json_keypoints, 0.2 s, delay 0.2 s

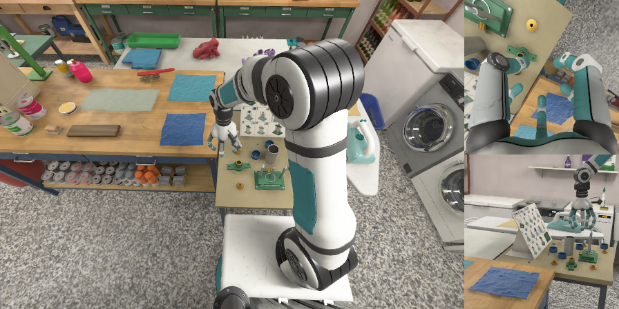R 483 238 258, -9 -1 -100, 42 91 -4, 74, tips 0 -45 147, 43 -14 147, 26 37 147, -26 37 147, -43 -14 147. Base. Camera 12 191 938, 54 2 -84, 3 -100 0
{"arm": {"points": [493.3, 238.5, 377.6, 463.2, 194.9, 260.0, 502.9, 280.3, 256.0], "thumb": [0.0, -45.1, 146.8], "index": [42.9, -13.7, 146.8], "middle": [26.4, 36.6, 146.8], "ring": [-26.4, 36.6, 146.8], "little": [-43.0, -14.0, 146.6]}, "base": [0.0, 0.0, 0.000]}

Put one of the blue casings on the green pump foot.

{"arm": {"points": [542.9, 174.2, 321.1, 501.6, 134.1, 205.7, 556.7, 210.7, 198.1], "thumb": [0.0, -45.4, 146.9], "index": [42.7, -13.3, 146.8], "middle": [26.1, 36.4, 146.3], "ring": [-26.1, 36.4, 146.3], "little": [-42.6, -13.3, 146.8]}, "base": [-0.1, -0.2, 0.000]}
